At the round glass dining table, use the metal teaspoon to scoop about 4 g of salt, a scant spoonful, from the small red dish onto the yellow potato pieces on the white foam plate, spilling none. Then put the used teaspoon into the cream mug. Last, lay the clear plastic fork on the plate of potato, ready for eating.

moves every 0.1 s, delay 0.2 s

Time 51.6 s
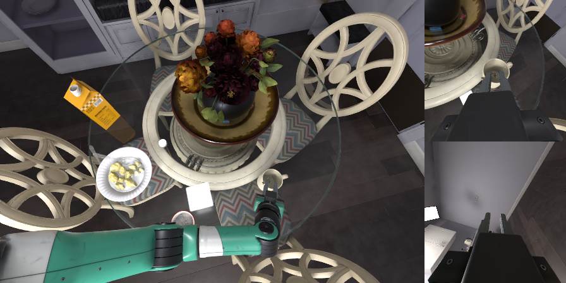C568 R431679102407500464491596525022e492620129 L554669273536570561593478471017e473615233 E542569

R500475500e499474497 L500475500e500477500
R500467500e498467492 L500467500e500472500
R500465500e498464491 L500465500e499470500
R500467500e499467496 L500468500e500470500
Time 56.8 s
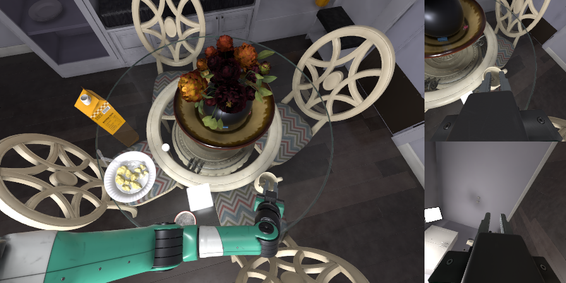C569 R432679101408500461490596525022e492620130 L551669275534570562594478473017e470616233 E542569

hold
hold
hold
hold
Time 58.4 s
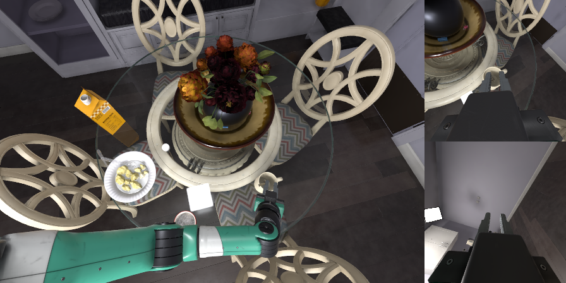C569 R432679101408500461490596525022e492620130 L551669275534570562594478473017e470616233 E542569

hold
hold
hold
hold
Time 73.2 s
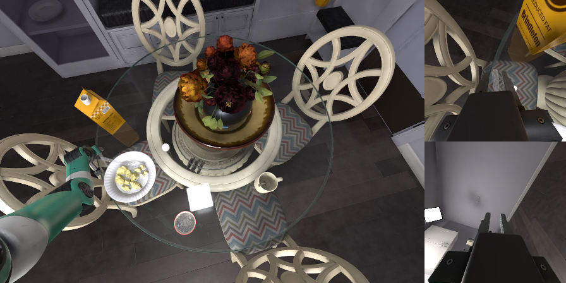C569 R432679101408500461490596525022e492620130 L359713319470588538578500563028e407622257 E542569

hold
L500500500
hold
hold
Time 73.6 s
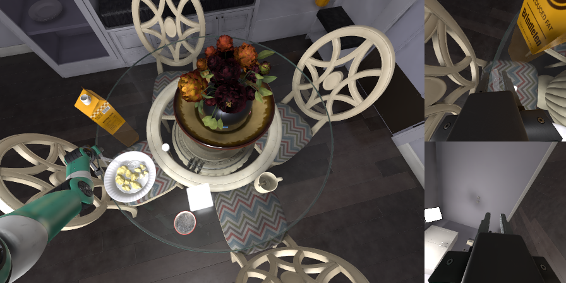C569 R432679101408500461490596525022e492620130 L359714319470588538578500563028e407622258 E542569

hold
hold
hold
L499500500500500500496
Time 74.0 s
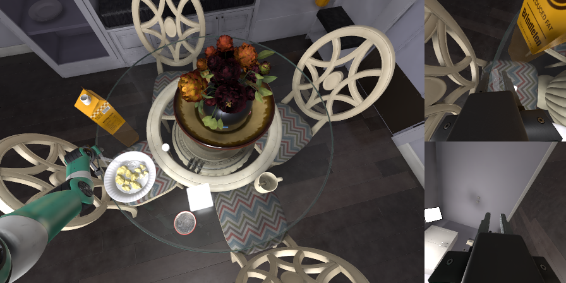C569 R432679101408500461490596525022e492620130 L359713319470588538578500563028e407622258 E542569

hold
hold
L500500500501500500496
L500500500
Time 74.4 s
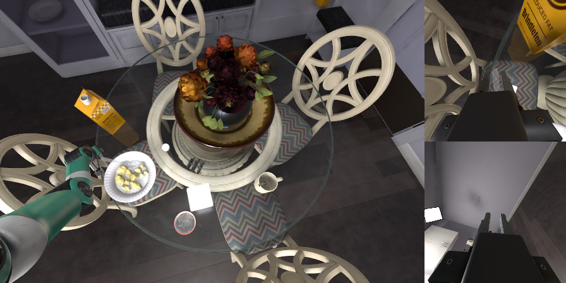C569 R432679101408500461490596525022e492620130 L358713319470588538578500563024e407622258 E542569

L500500500500500500496
L500500500
L500500500500500500496
L500500500
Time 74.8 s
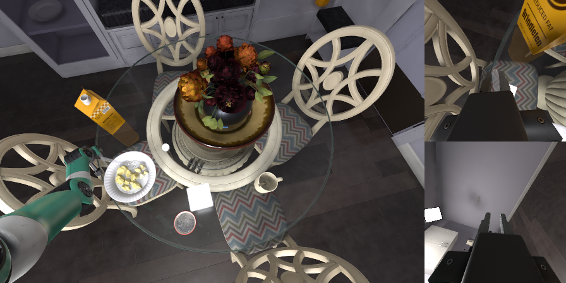C569 R432679101408500461490596525022e492620130 L358713319470587538578500563016e407622257 E542569

L500500500500500500496
hold
L500500500500500500496
hold
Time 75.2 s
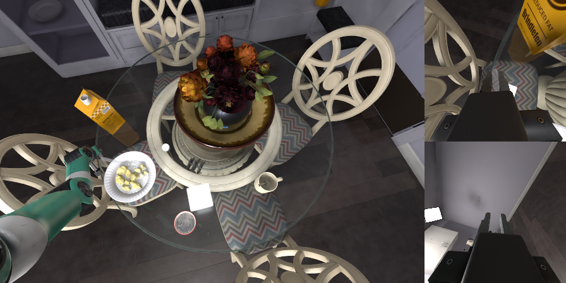C569 R432679101408500461490596525022e492620130 L358713319470587538578500563014e407622258 E542569

hold
hold
hold
hold
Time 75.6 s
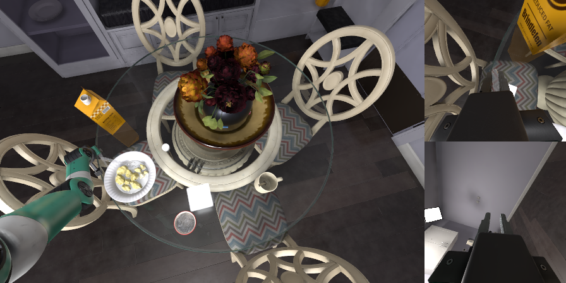C569 R432679101408500461490596525022e492620130 L358713319470587538578500563014e407622258 E542569

hold
hold
hold
hold
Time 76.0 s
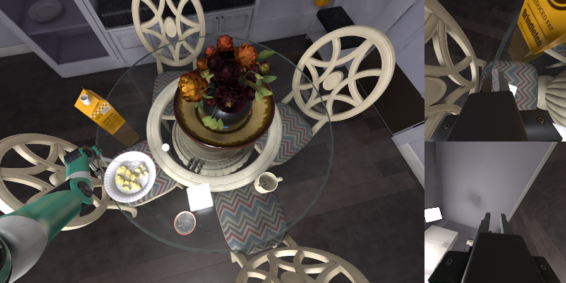C569 R432679101408500461490596525022e492620130 L358713319470587538578500563014e407622258 E542569

hold
hold
hold
hold
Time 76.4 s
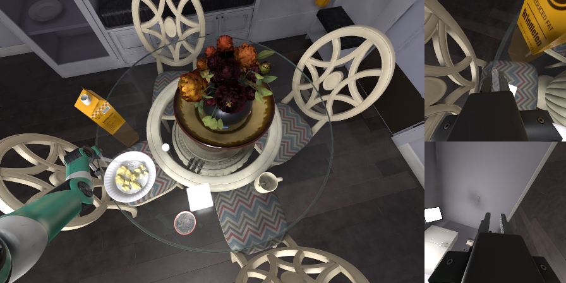C569 R432679101408500461490596525022e492620130 L358713319470587538578500563014e407622258 E542569

hold
hold
hold
hold
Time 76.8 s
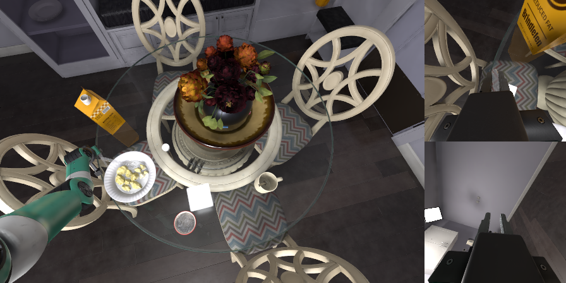C569 R432679101408500461490596525022e492620130 L358713319470587538578500563014e407622258 E542569

hold
hold
hold
hold
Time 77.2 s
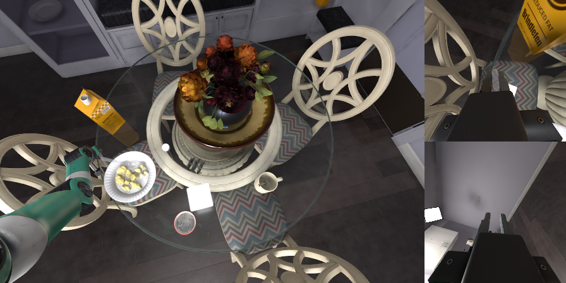C569 R432679101408500461490596525022e492620130 L358713319470587538578500563014e407622258 E542569

hold
hold
hold
hold
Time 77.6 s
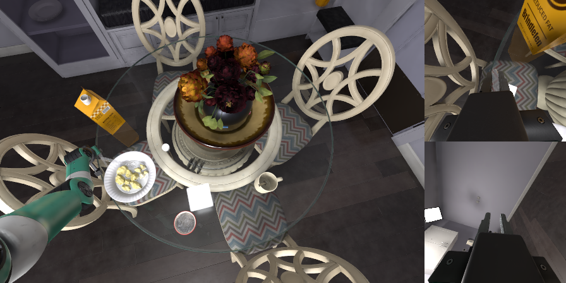C569 R432679101408500461490596525022e492620130 L358713319470587538578500563014e407622258 E542569

hold
hold
hold
hold
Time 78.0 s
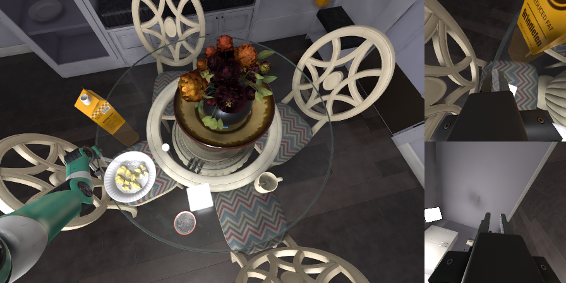C569 R432679101408500461490596525022e492620130 L358713319470587538578500563014e407622258 E542569

hold
hold
hold
hold
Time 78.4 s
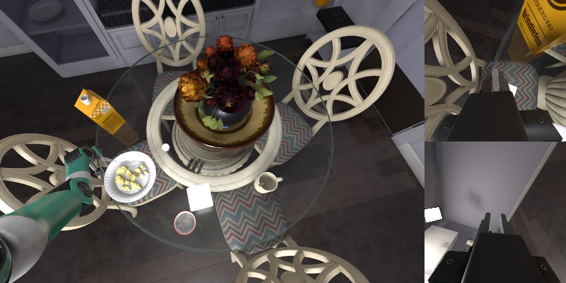C569 R432679101408500461490596525022e492620130 L358713319470587538578500563014e407622258 E542569

hold
hold
hold
hold
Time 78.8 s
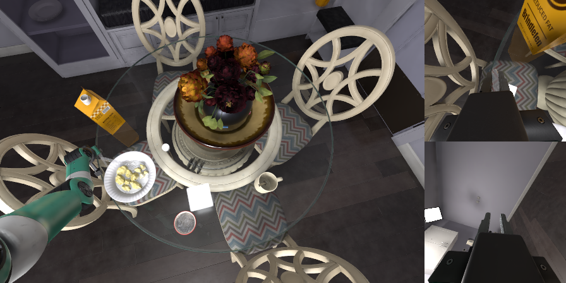C569 R432679101408500461490596525022e492620130 L358713319470587538578500563014e407622258 E542569

hold
hold
hold
hold
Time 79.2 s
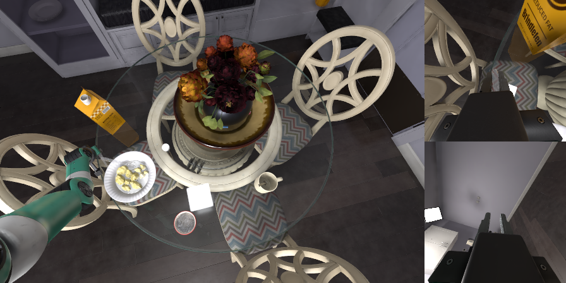C569 R432679101408500461490596525022e492620130 L358713319470587538578500563014e407622258 E542569

hold
hold
hold
hold
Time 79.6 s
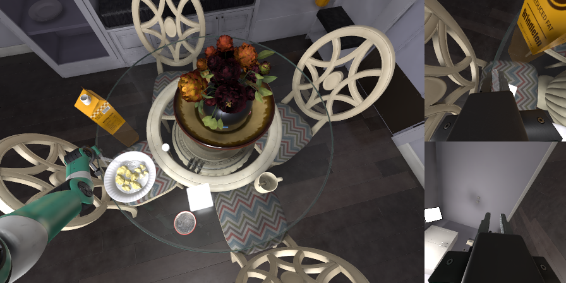C569 R432679101408500461490596525022e492620130 L358713319470587538578500563014e407622258 E542569

hold
hold
hold
hold
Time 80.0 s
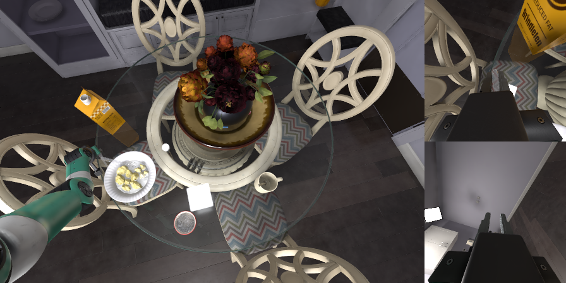C569 R432679101408500461490596525022e492620130 L358713319470587538578500563014e407622258 E542569

hold
hold
hold
hold
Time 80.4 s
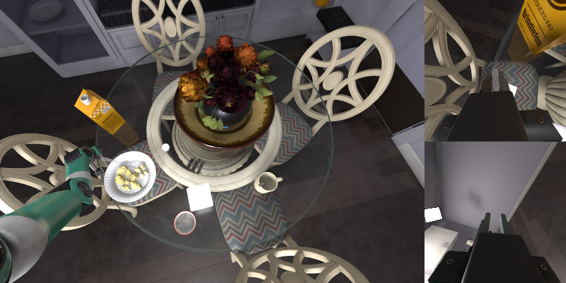C569 R432679101408500461490596525022e492620130 L358713319470587538578500563014e407622258 E542569

hold
hold
hold
hold
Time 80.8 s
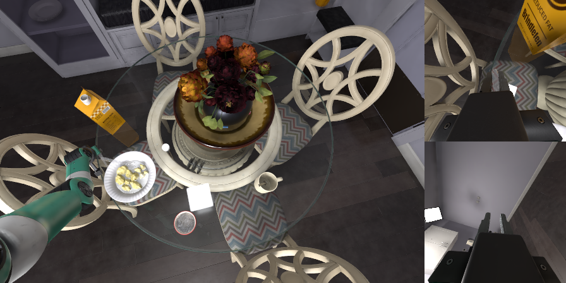C569 R432679101408500461490596525022e492620130 L358713319470587538578500563014e407622258 E542569

hold
hold
hold
hold
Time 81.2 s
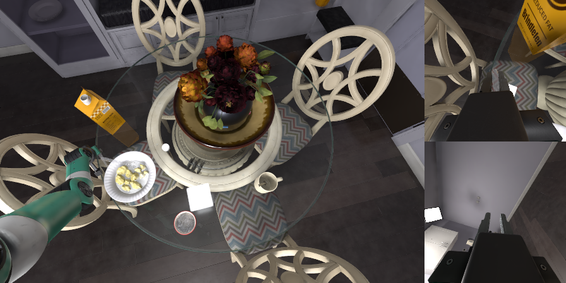C569 R432679101408500461490596525022e492620130 L358713319470587538578500563014e407622258 E542569

hold
hold
hold
hold
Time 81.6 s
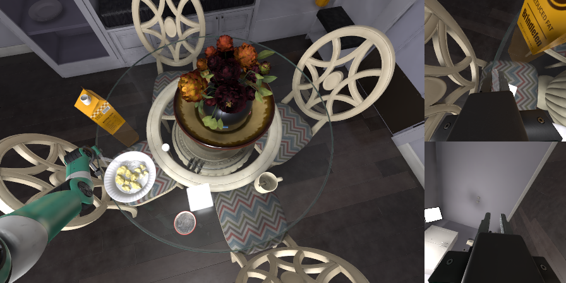C569 R432679101408500461490596525022e492620130 L358713319470587538578500563014e407622258 E542569

hold
hold
hold
hold
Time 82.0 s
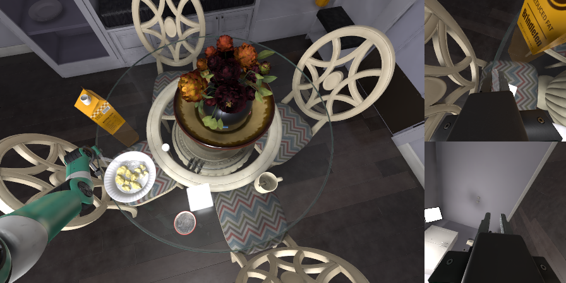C569 R432679101408500461490596525022e492620130 L358713319470587538578500563014e407622258 E542569

hold
hold
hold
hold
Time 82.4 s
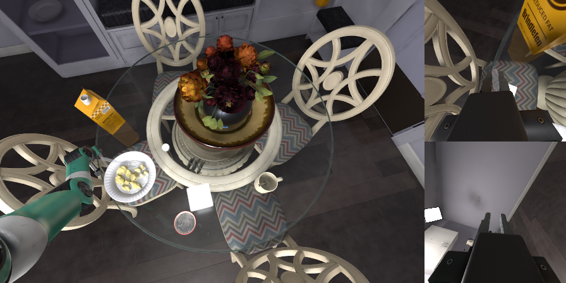C569 R432679101408500461490596525022e492620130 L358713319470587538578500563014e407622258 E542569

hold
hold
hold
hold
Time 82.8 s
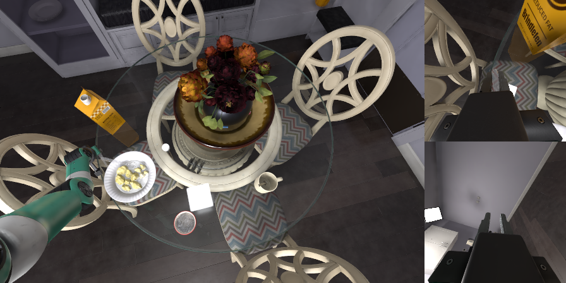C569 R432679101408500461490596525022e492620130 L358713319470587538578500563014e407622258 E542569

hold
hold
hold
hold
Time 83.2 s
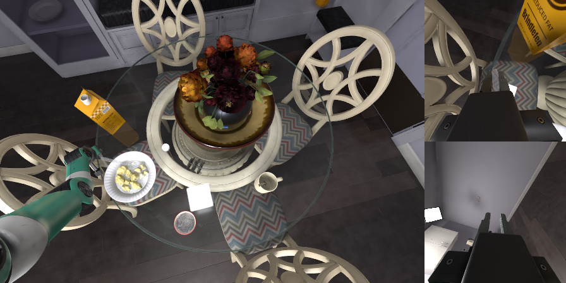C569 R432679101408500461490596525022e492620130 L358713319470587538578500563014e407622258 E542569

hold
hold
hold
hold
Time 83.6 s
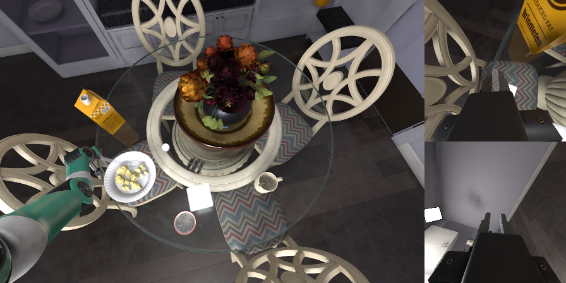C569 R432679101408500461490596525022e492620130 L358713319470587538578500563014e407622258 E542569

hold
hold
hold
hold
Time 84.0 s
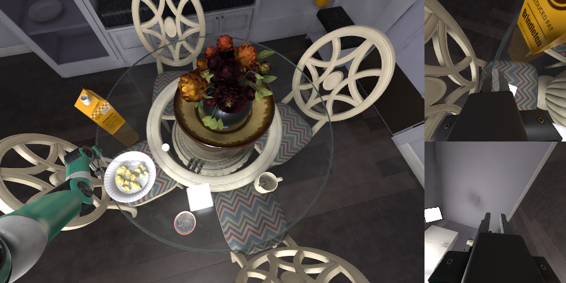C569 R432679101408500461490596525022e492620130 L358713319470587538578500563014e407622258 E542569

hold
hold
hold
hold
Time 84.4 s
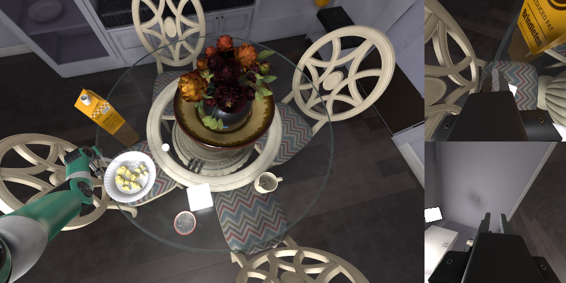C569 R432679101408500461490596525022e492620130 L358713319470587538578500563014e407622258 E542569

hold
hold
hold
hold
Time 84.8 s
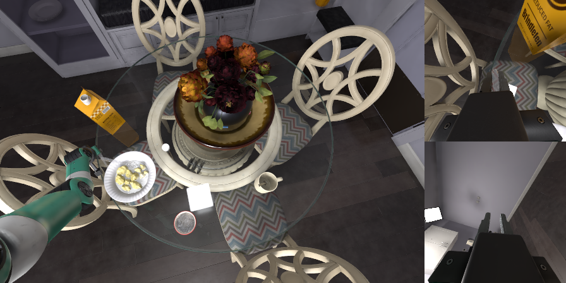C569 R432679101408500461490596525022e492620130 L358713319470587538578500563014e407622258 E542569

hold
hold
hold
hold
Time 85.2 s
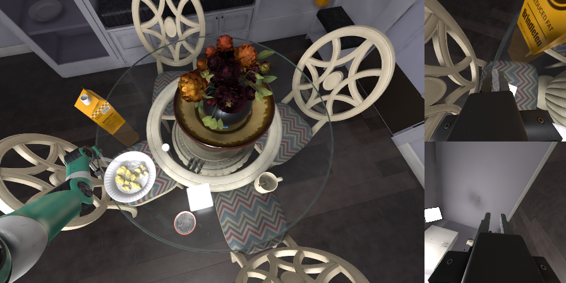C569 R432679101408500461490596525022e492620130 L358713319470587538578500563014e407622258 E542569

hold
hold
hold
hold
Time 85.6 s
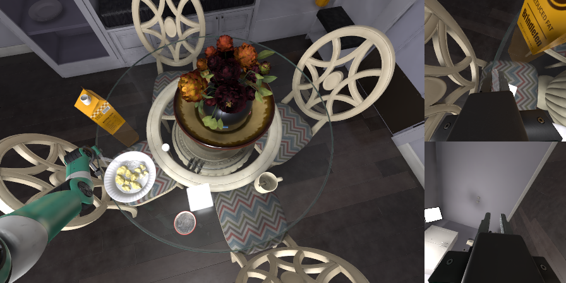C569 R432679101408500461490596525022e492620130 L358713319470587538578500563014e407622258 E542569

hold
hold
hold
hold
